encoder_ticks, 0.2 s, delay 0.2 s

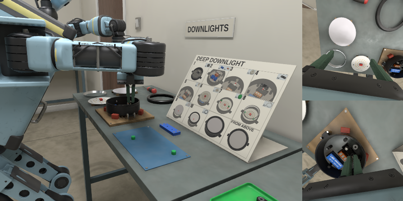R joints 118 27 -89 114 -92 90 -164, 426 -72 73, 0 1 -100, 95 -32 -1, 7. L joints 147 53 -105 112 -73 90 -123, 465 257 188, 0 0 -100, 0 -100 0, 110. Torso joints 362. Base. Camera 142 -955 335, 38 88 -28, 92 -39 1
3387,2359,1032,3350,1001,3074,177,7,3719,2651,855,3328,1218,3075,654,110,362,0,0,2048

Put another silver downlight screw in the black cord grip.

3383,2363,1031,3353,995,3069,175,0,3719,2651,855,3328,1218,3075,654,110,362,0,0,2048
